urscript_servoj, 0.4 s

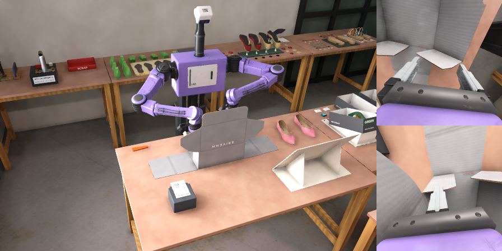R joints 65 46 105 107 32 103 113, 509 -165 135, 18 1 -98, -98 -6 -18, 0. L joints 91 50 73 133 52 93 -31, 340 128 136, 0 0 -100, -100 -5 0, 94. Torso joints 789. Base. Camera 1867 -647 1255, -79 25 -56, 30 95 1
servoj([1.1387, 0.8107, 1.8288, 1.8649, 0.5618, 1.8050, 1.9653]) # right
rq_move(255) # right
servoj([1.5863, 0.8656, 1.2801, 2.3141, 0.8997, 1.6272, -0.5387]) # left
rq_move(1) # left
set_torso([0.789])
set_base([0.000, 0.000, 0.0000])

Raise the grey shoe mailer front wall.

servoj([1.1242, 0.7984, 1.8230, 1.8344, 0.5620, 1.7854, 1.9596]) # right
servoj([1.6088, 0.8314, 1.2915, 2.1556, 0.9735, 1.6131, -0.6750]) # left
rq_move(41) # left
set_torso([0.788])
set_base([0.000, 0.000, -0.0003])
